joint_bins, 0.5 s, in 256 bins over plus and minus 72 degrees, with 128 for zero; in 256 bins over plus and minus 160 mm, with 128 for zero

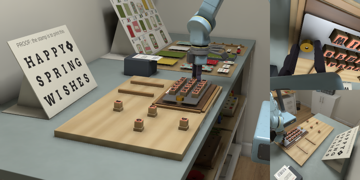R joints 32 29 10 128 -19 28 -51, 419 -156 881, -1 1 -100, -53 85 1, 35. Torso joints 506. Camera 135 1246 1287, 34 -89 -31, -93 -36 2

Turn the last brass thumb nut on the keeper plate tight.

154 132 155 128 95 134 44 122 128
